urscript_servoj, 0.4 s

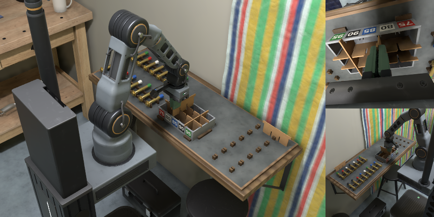R joints -5 12 132 0 37 4, 387 29 115, -1 0 -100, -2 100 0, 2. Torso joints 541. Base. Camera -513 -939 1216, 50 58 -65, 76 -65 1
servoj([-0.0880, 0.2135, 2.2954, 0.0035, 0.6386, 0.0692])
rq_move(249)
set_torso([0.541])
set_base([0.000, 0.000, 0.0000])

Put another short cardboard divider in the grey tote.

servoj([-0.0888, 0.3195, 2.3089, 0.0043, 0.5181, 0.0686])
rq_move(254)
